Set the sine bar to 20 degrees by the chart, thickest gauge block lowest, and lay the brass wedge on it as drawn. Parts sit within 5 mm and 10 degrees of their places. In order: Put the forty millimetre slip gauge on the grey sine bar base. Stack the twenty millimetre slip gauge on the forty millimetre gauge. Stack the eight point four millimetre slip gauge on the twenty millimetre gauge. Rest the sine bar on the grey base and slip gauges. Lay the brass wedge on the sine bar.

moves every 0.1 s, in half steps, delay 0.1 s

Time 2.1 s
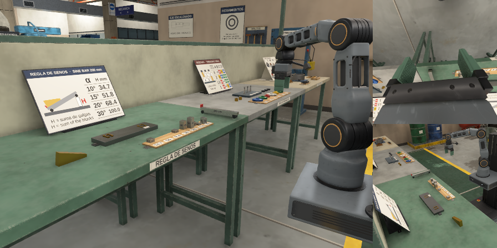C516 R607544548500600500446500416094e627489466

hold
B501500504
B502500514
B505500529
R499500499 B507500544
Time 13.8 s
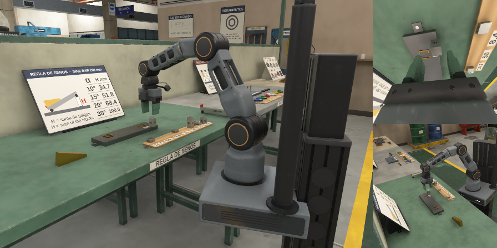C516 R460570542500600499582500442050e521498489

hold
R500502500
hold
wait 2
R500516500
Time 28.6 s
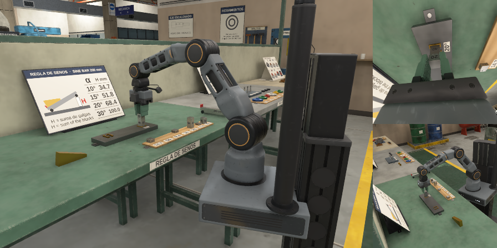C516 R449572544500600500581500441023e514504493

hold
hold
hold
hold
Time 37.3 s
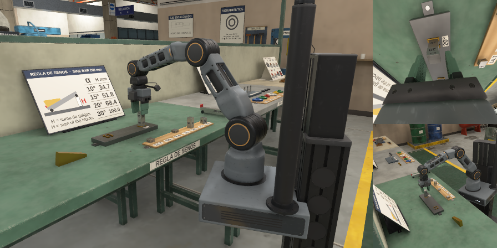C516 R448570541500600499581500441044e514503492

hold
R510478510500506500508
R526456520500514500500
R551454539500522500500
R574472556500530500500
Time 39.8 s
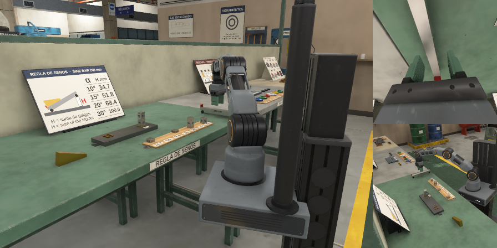C516 R544574611500600500443500418052e547519527

R504512504
R501506501
hold
hold
R499516501
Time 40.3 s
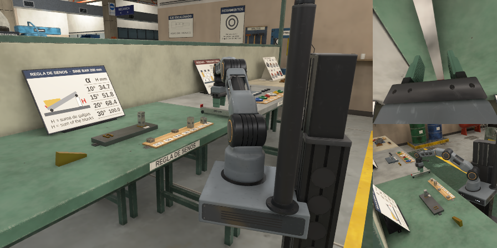C516 R545577612500600500443499418052e548522529

R496532501
R496544501
R497542500500500500489
R500534500
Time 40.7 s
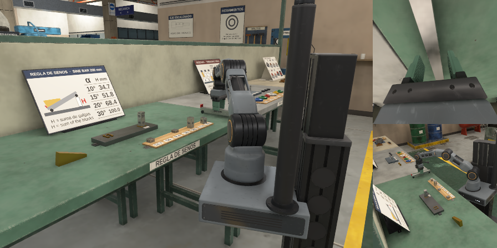C516 R545582613500600500443500418052e548523529

R500526500
R500514500
hold
hold
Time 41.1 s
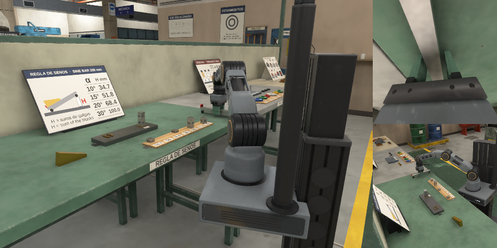C516 R545588613500600500443499418041e548524530

R500500500500500500460
hold
hold
hold
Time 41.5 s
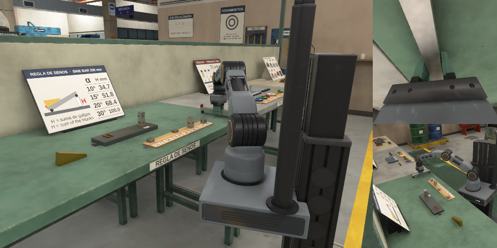C516 R545588613500600500443499418025e548524530

R500496500
R500484500
R500470500
R500456500
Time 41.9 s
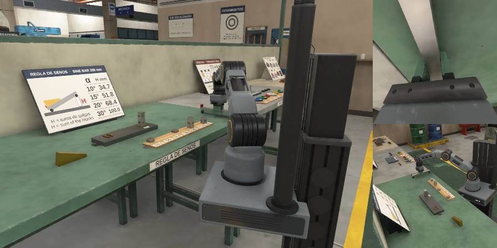C516 R545588613500600499443499418025e548524530

R500452500
R500458500
hold
hold
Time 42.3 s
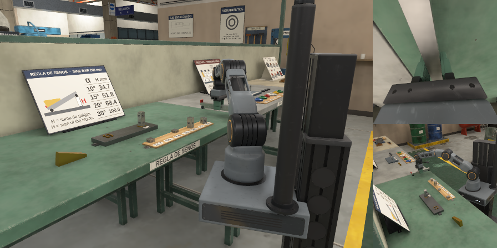C516 R545581613500600499443499418025e548523529

hold
R497466494500496497500
R489438489500490497500
R469420472500484497500
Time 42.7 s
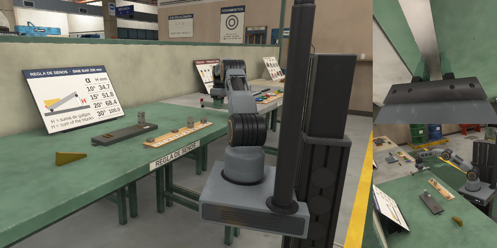C516 R544577613501600499445500416025e548522529

R450424456497480497500
R435440441497476494500
R425456434497472494500
R419470428497470494500
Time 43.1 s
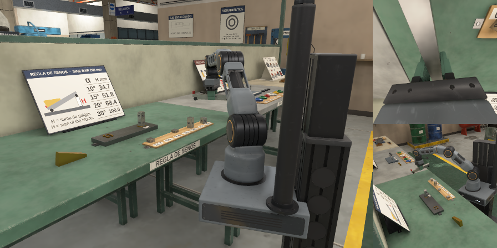C516 R533565603504600498459500409025e543514522

R418476430497468494500
R418480427499466493500
R418482430499466493500
R418480430499464493500
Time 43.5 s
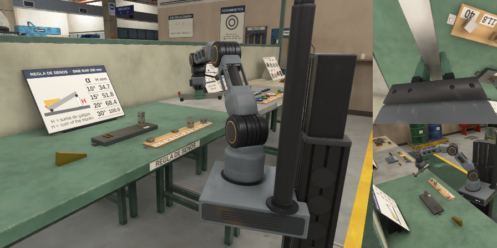C516 R516562589509600498482500402025e537505511

R419480431499464493500
R419482431500462492500
R420482433500462492500
R420482433500462492500
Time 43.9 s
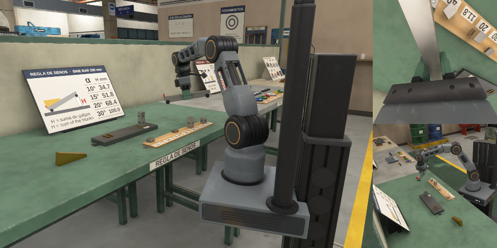C516 R499560574516599501509500400025e531500501

R422480434501464493500
R420482433503464491500
R418480433504464493500
R416482431503464494500
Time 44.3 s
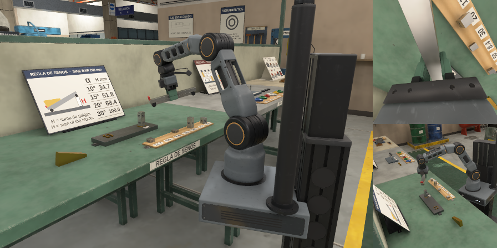C516 R482557561521597508536500407025e526498494

R416482431503464494500
R416482431504464493500
R415482430503466494500
R415482430504468496500
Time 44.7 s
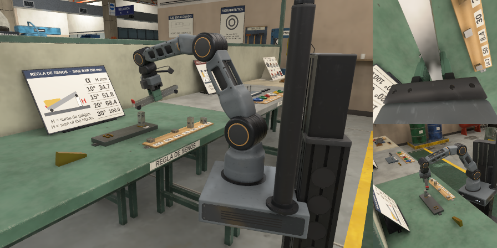C516 R464555547523596516559499419025e520499489

R415482430506470497500
R416490428504474496500
R419502431503476497500
R426528438501480499500
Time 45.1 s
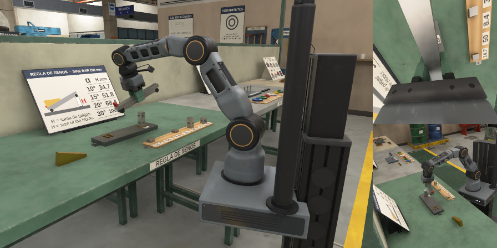C516 R446554533522595524575499433025e512501484

R439550448503484500500
R460562466
R480558483
R496540496500500500500
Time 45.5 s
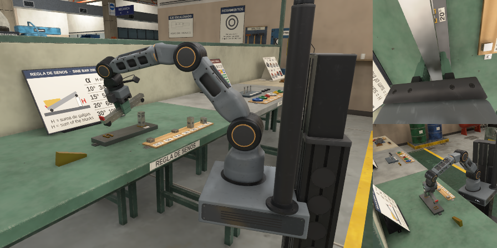C516 R434566523520594527581500441025e503506482

R501522499
R501506499
R501498499
hold
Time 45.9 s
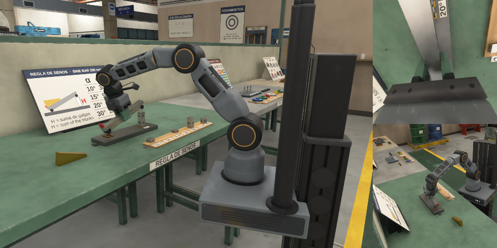C516 R434571523520594527581499441025e502508482

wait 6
R501490499
hold
hold
R501492499
hold
R501492499
R501498499
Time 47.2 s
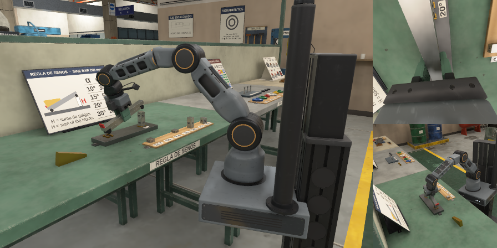C516 R434571523520594527581499441025e502508482

R501502501
R501506501
R500506500
R501506499
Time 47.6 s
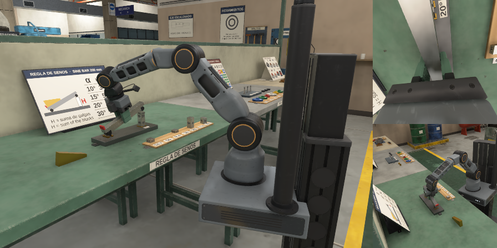C516 R434574524520594527581499441025e501508482

R501502499
hold
hold
R501504499500500500520
hold
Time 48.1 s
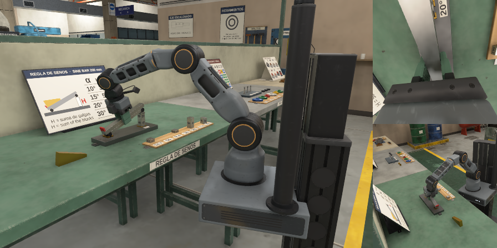C516 R434575524520594527581500441025e501508482

hold
R500502500
hold
hold
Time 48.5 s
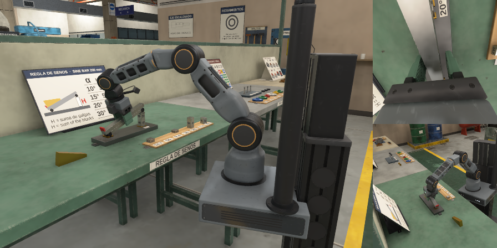C516 R434575523520594527581500441045e501508482

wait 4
R500502500
hold
hold
hold
R497474497499500501505
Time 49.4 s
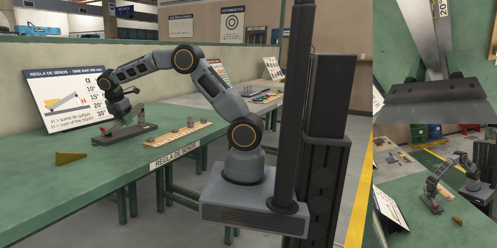C516 R434576523520594527581500441045e501508482

R494448492496500501500
R489428475494500503500
R479428456493500504500
R468444432492500506500
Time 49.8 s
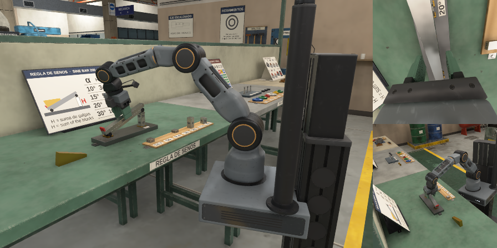C516 R433567521519595525581499441050e502507481

R461468417490502507500
R458492408489502509500
R457506404489500509500
R457512404487500510500
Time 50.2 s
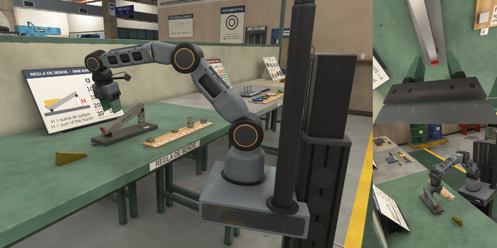C516 R425559505514597519580500440050e500508476

R457514404486500509500
R458514405486500509500
R458516405489500509500
R458516405489500509500
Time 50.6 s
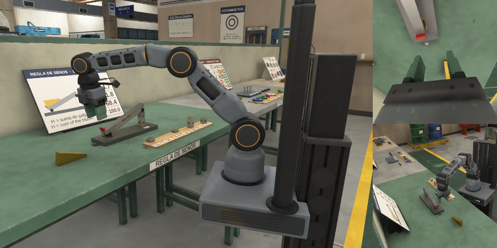C516 R416561485508599510580499440050e496511471

R458518405489500509500
R458524408490500507500
R461532414492500506500
R470540431493500504500
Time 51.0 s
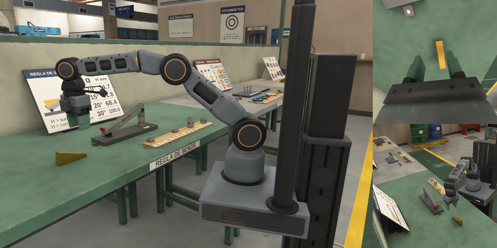C516 R407565465503600503580500441050e490516464

R478546451
R489540472
R494530489
R499516499
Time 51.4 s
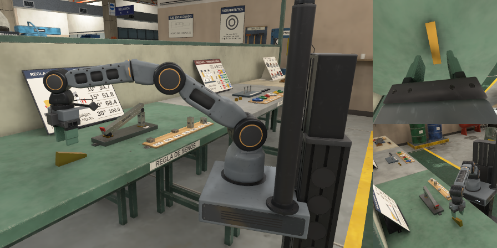C516 R402574454501600500580499441050e486522460

R500506500
hold
hold
hold
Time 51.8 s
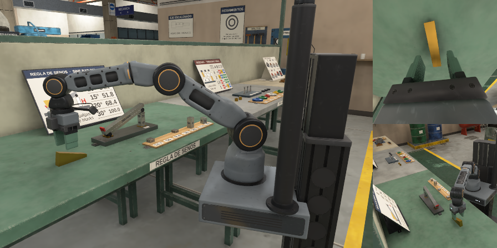C516 R402576454501600500580499441050e486522460

hold
R501518501
R501538501
R501552501
R500550500500498500488
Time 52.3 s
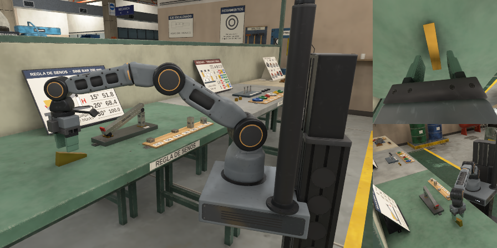C516 R402580454501600500580499441050e485523460

R500542500
R500530500
R500514500
R500504500
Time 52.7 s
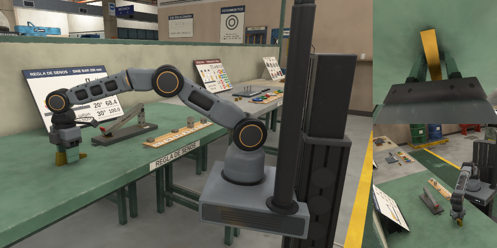C516 R402589454501600500581499441038e484524460

hold
R500500500500500500462
hold
hold
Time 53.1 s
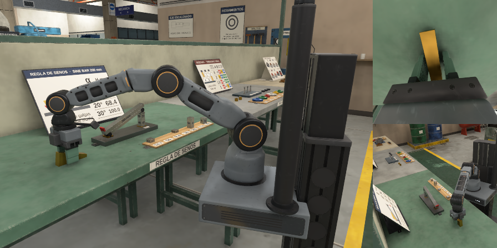C516 R402589454501600500581499441029e484524460

hold
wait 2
R501492501
R501478501
R499464501
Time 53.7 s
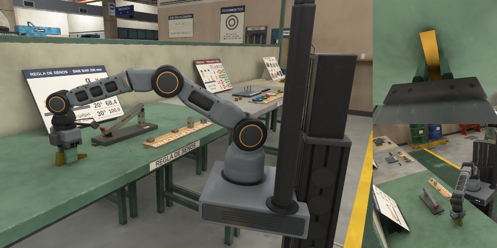C516 R402589454501600500581499441022e484524460

R500456500
R500464500
hold
hold
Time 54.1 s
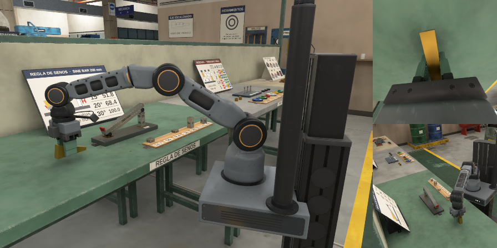C516 R402582454501600500581499441022e485523460

hold
R507478518501500499500
R514460540506500497500
R524454566508500494500
